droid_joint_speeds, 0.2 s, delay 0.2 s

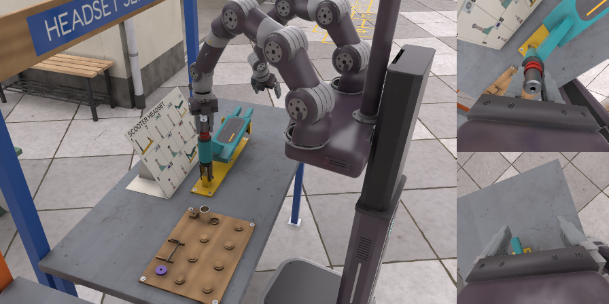R joints 10 35 44 78 -66 35 -41, 451 -376 211, 2 -54 -84, -100 -2 0, 94. L joints -13 35 24 89 0 32 150, 474 96 257, 1 0 -100, -67 -74 0, 36. Torso joints 832. Base. Camera -263 1145 1008, 43 -71 -55, -86 -51 -1

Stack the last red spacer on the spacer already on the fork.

[0.00, 0.00, 0.00, 0.00, 0.00, 0.00, 0.00, 0.00, 0.00, 0.02, -0.01, -0.02, 0.00, 0.02, 0.00, 0.45, 0.000, 0.000, 0.000, 0.00]
